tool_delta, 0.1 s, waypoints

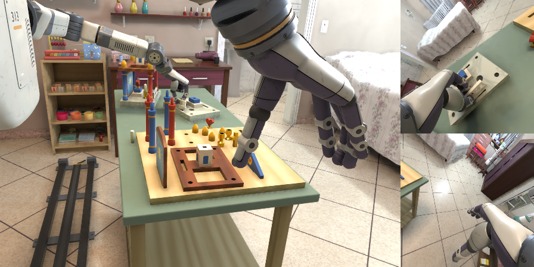R 109 152 325, 0 100 0, 97 0 26, 96, tips 15 -12 123, 21 106 124, 4 106 125, -13 107 122, -28 104 102. L -71 382 1290, -3 100 4, -90 -1 -43, 2, tips 16 -38 124, 24 -55 125, 7 -53 125, -10 -41 62, -21 -40 56. Base. Camera 439, 2 38 93, 100 -5 0

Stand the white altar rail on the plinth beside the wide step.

R500500500 L500501501501498502498t499496499i500501500m500501499r500501500l500501500 B500500500
